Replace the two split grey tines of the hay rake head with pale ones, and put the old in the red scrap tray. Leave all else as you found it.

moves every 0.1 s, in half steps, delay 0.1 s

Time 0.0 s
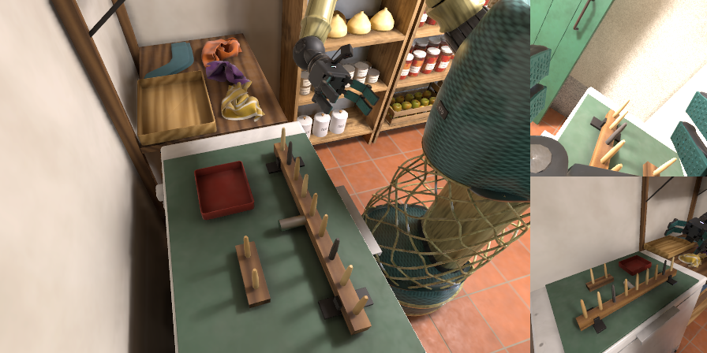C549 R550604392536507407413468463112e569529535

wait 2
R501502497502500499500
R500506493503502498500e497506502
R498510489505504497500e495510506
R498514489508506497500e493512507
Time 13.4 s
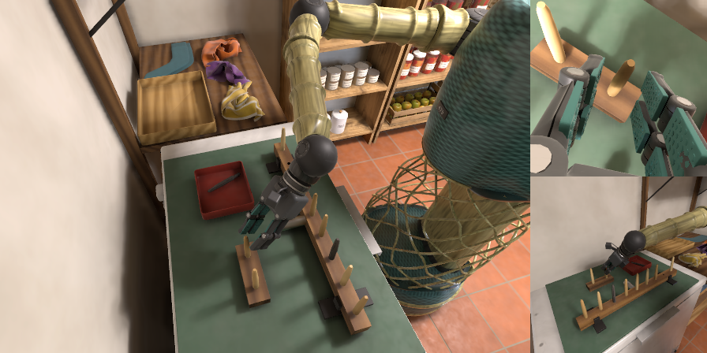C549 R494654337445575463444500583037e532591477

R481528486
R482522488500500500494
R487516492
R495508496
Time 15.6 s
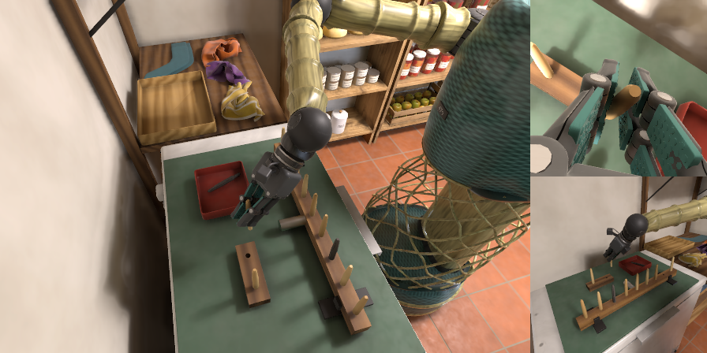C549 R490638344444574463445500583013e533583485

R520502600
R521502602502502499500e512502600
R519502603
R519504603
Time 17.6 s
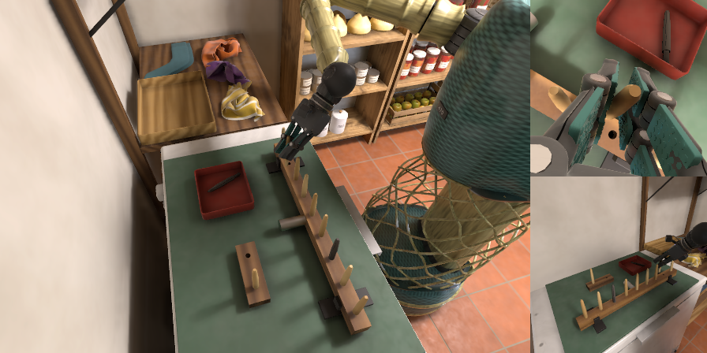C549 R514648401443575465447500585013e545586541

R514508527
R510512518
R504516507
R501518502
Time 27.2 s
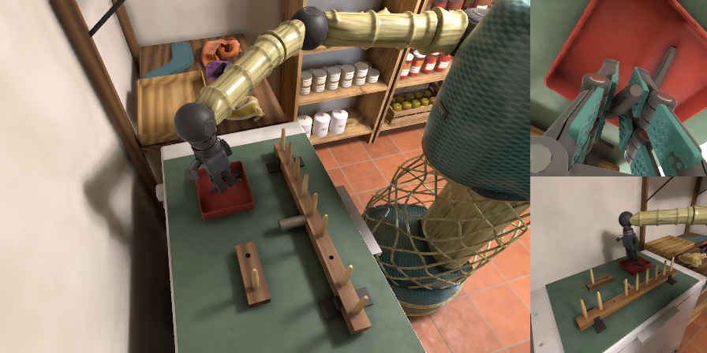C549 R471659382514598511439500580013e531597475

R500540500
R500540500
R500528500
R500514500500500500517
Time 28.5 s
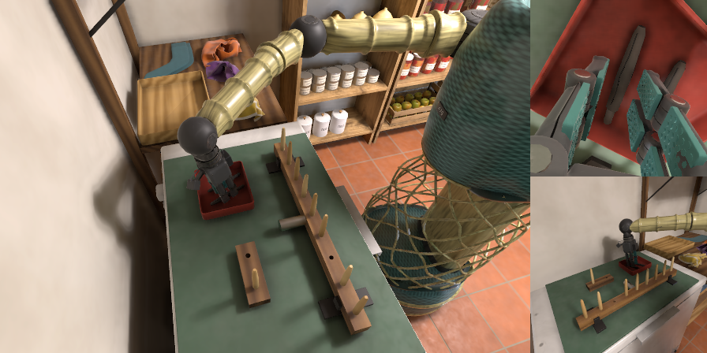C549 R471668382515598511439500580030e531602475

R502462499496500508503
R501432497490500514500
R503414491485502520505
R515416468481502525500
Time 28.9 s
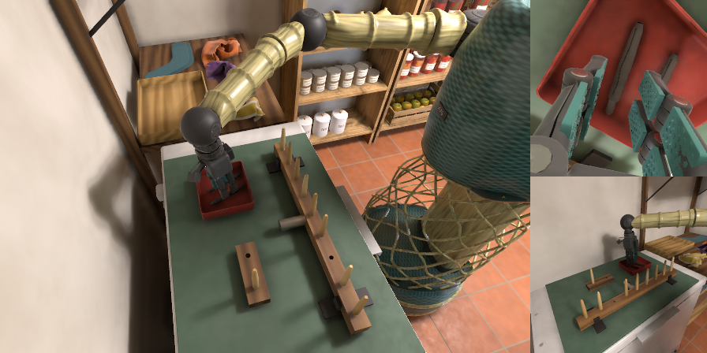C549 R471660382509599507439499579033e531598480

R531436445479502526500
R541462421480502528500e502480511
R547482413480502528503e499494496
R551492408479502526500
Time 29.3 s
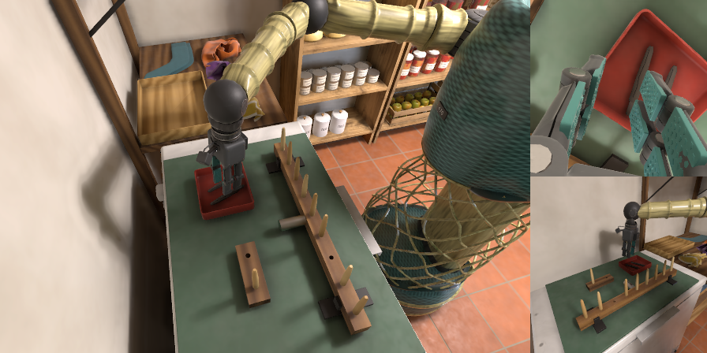C549 R477646371489599493441499581036e532589486

R551492408479502526500
R551492405480502528500
R551492405480502528503
R551494405479502526500
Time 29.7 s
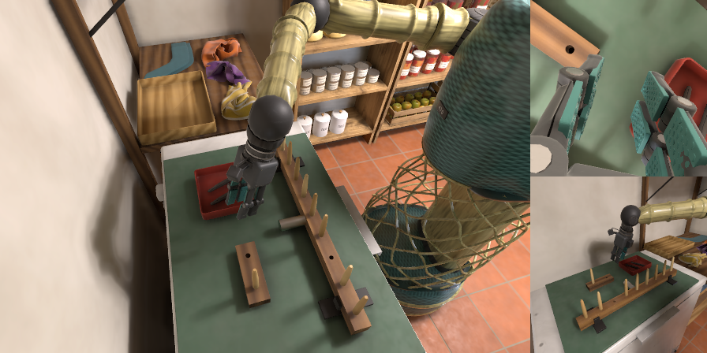C549 R488644351468593479442499582039e532587481

R553498406479502526500e504502452
R550512410480502528500e503512445
R545524416484500526500
R533526439486500519500
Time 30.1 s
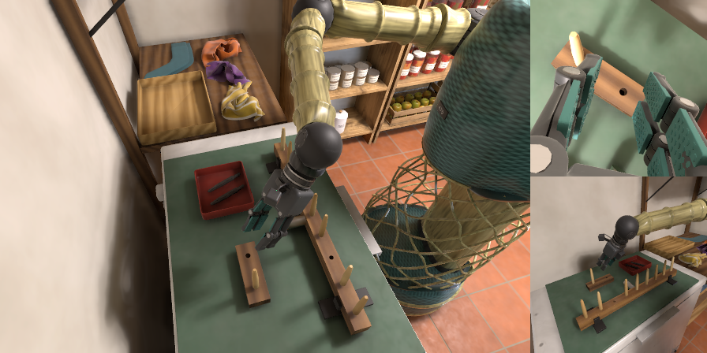C549 R499644331450580467444500583042e533586470

R522522461491500511500
R509512484495500506500
R502504496
hold
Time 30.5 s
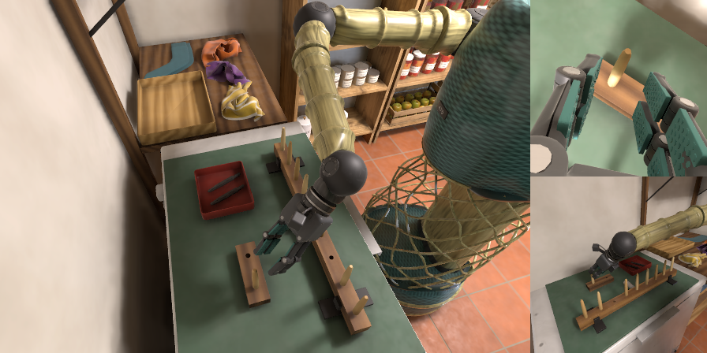C549 R504648321443573461444500583042e534589463

hold
R494508495
R485518488
R475532481
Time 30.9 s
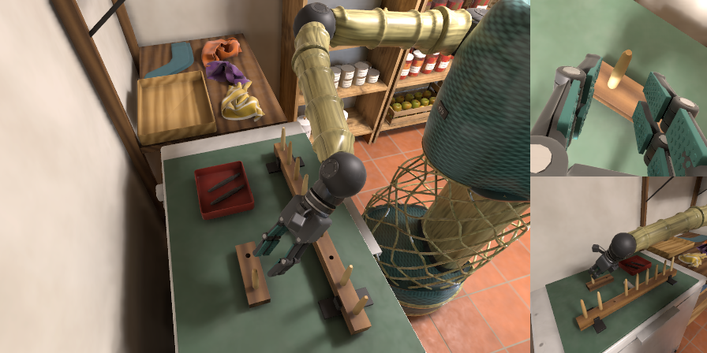C549 R504650320443572461444500583042e533590463

R470540477500500500495
R469540480
R473534482500500500494
R477528484
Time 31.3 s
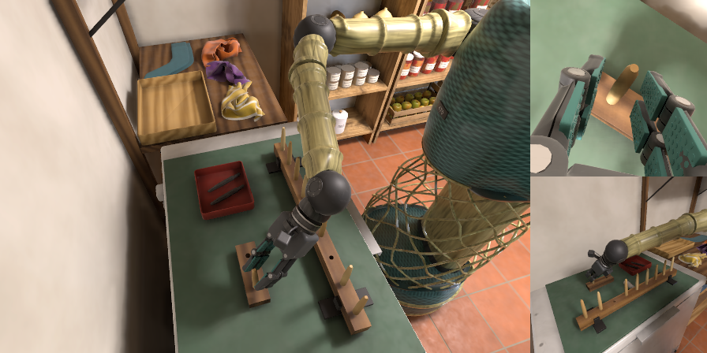C549 R497658316443573462444500583035e534595458

R482524488500500500494
R487514492
R492506496
hold
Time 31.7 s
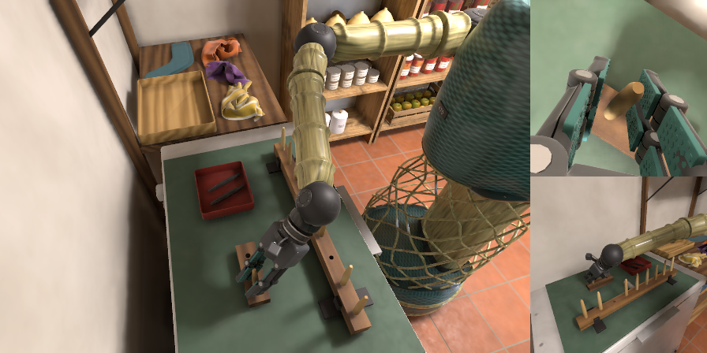C549 R493662313443573462444500583028e534599454

hold
R501500502498500501472
hold
hold
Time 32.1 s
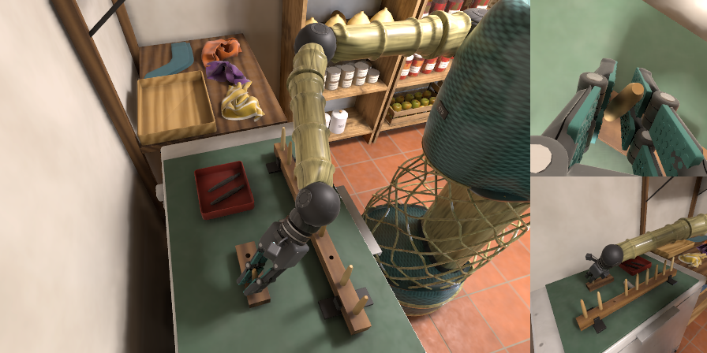C549 R493662314443572461444500583013e534599454

hold
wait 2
R502486499
R502472499
R500456500
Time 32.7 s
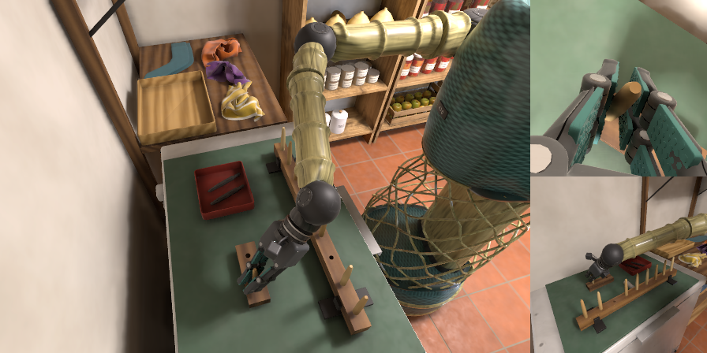C549 R493660313443572461444501583013e534599455

R500444500
R513430501
R531424506
R557440512
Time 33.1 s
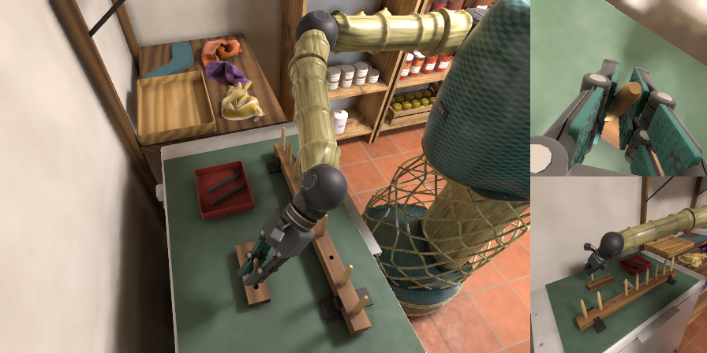C549 R495647314443572461444501583013e535592456

R579468517
R590488519e500486510
R593498519
R590510519
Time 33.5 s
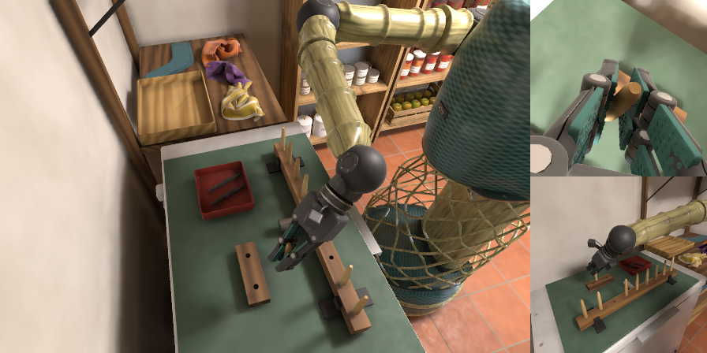C549 R513641318443572461444501583013e535585459

R583518519
R574526517
R563530515502502499500
R548526511
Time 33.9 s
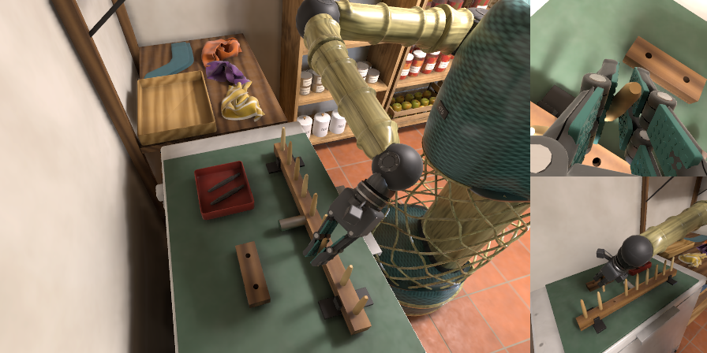C549 R530645322443572461444500583013e535584460

R533520509
R518510505
R506504501
hold
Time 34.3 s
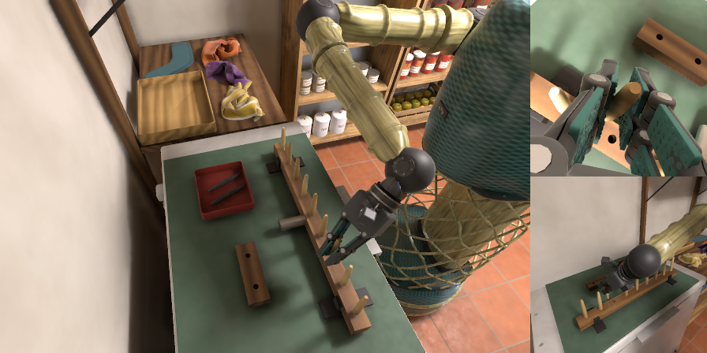C549 R536648323443572462445500583013e535585459

hold
R503500508
R507502517
R510504525
R512506528
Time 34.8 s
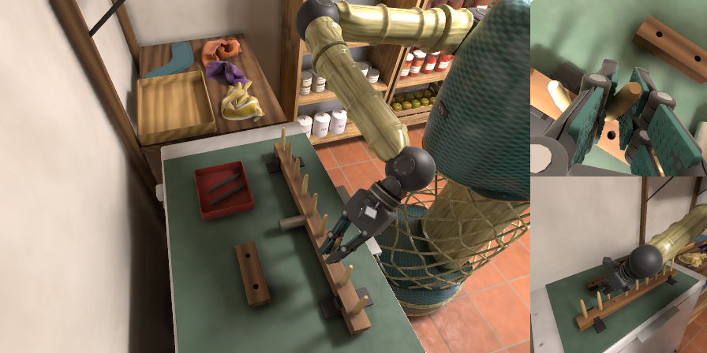C549 R537648325443572462445500583013e535585461

R509512520
R504516509
R501516502
R502514499
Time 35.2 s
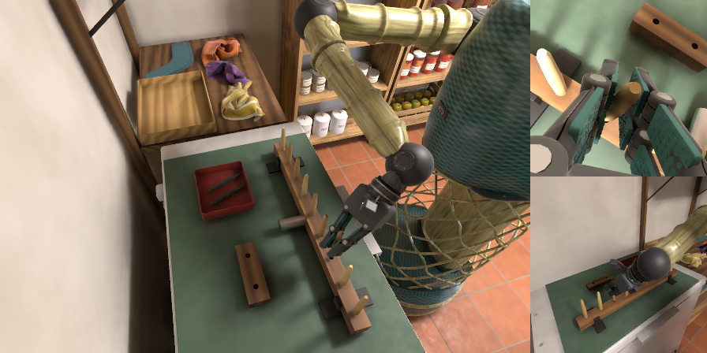C549 R538651329443572462445500583013e534586464

R502516499
R500520500
R500524500
R500524500
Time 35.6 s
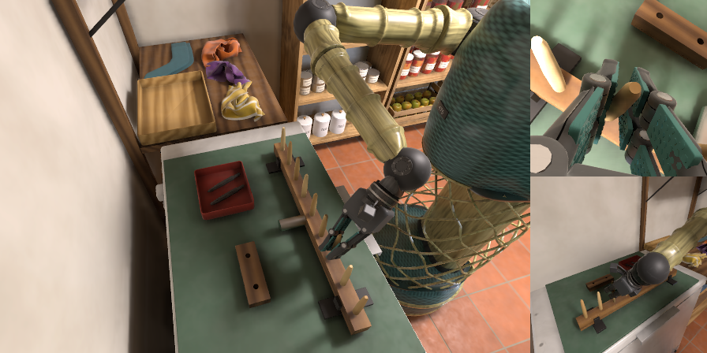C549 R538655329443572462445500583013e534588463

R500520500
R502514499
hold
hold
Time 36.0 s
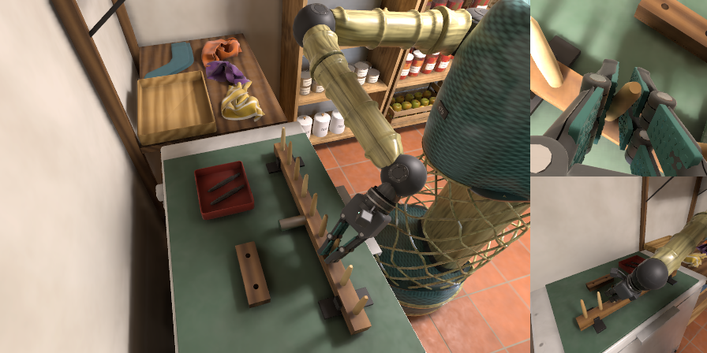C549 R538659329442572462445500583013e533590463

R500502500
R500500500500498500521
hold
hold
hold
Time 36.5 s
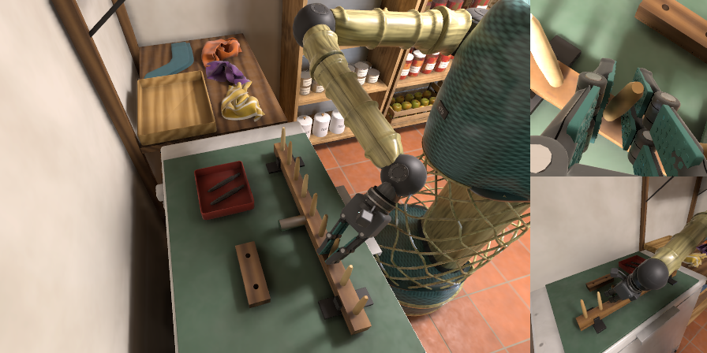C549 R538659329443572461444500583027e533590463

R503496501
R508490504
R516480509500500500505
R528462520
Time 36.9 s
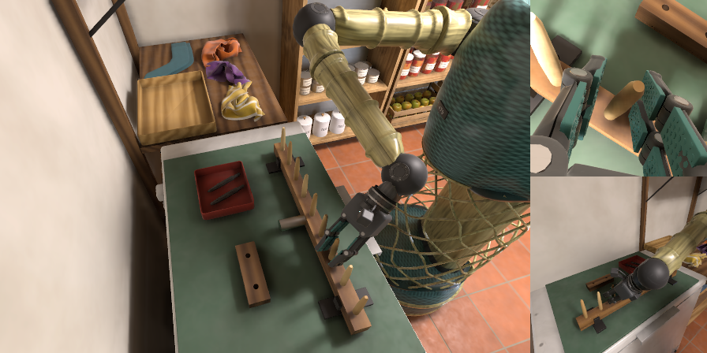C549 R539658330443572461444500583034e533590463

R538446527500502500515
R543436529
R540428526502500499515
R531424520
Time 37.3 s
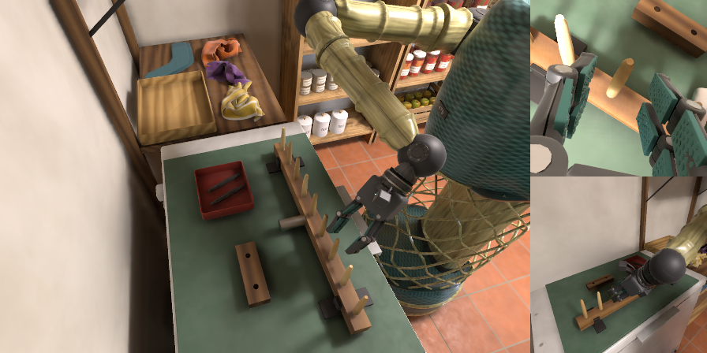C549 R546647335442572461445500583050e534583466

R525426515500500500509
R517446510
R509466506
R504484502
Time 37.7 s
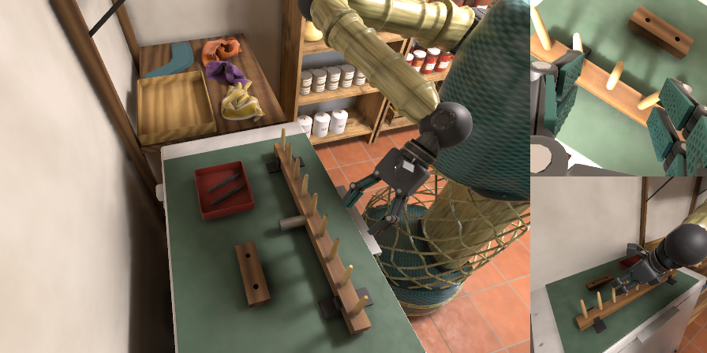C549 R552633339443572461444500583070e536573470

hold
hold
hold
hold
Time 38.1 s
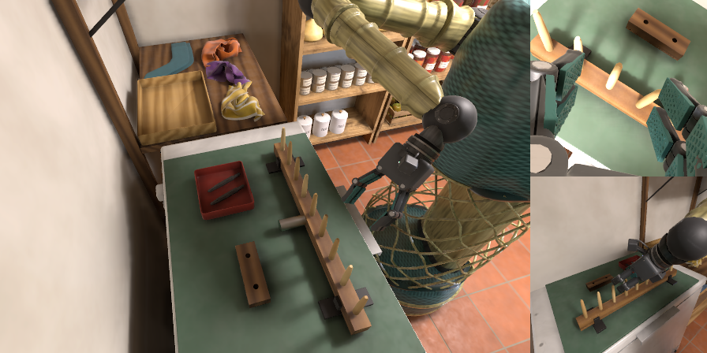C549 R552631339443572461444500583070e536572470

hold
hold
hold
hold
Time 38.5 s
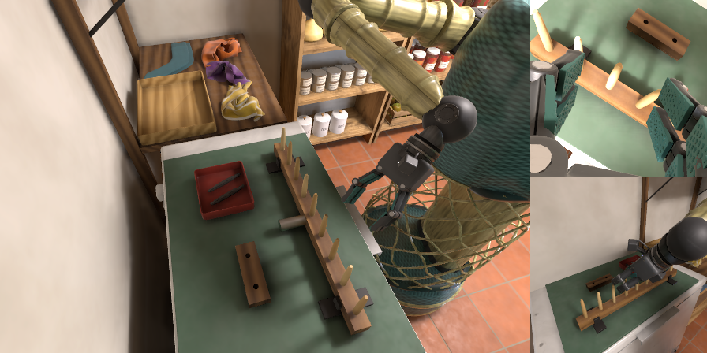C549 R552631339443572461444500583070e536572470

hold
hold
hold
hold
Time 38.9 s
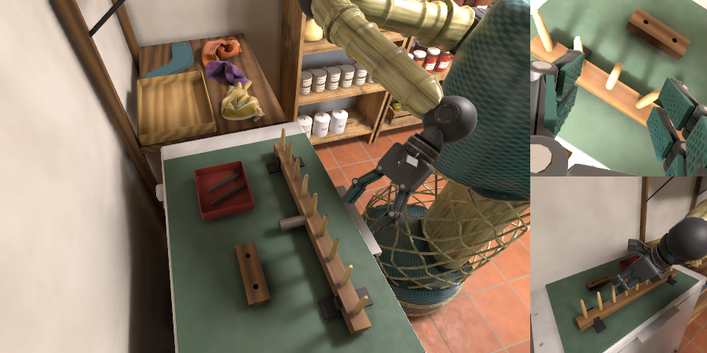C549 R552631339443572461444500583070e536572470

done
